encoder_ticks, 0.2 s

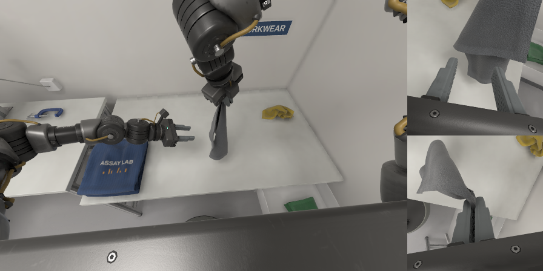R joints 132 -1 -121 112 -72 20 -24, 487 -120 1236, 25 -34 -91, 55 -72 42, 3. L joints 69 39 -100 110 -12 -6 67, 502 22 1052, 23 -85 -48, -96 -26 0, 46. Torso joints 888. Base. Head -5 55. Camera 122 -6 1573, 57 -5 -82, -9 -100 0
3550,2034,677,3327,1234,2274,1769,3,2833,2492,915,3301,1912,1977,2812,46,888,0,0,2048,1992,2674

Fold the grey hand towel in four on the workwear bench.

3548,2030,677,3319,1229,2283,1782,1,2836,2474,925,3307,1908,1952,2831,45,888,0,0,2048,1994,2674
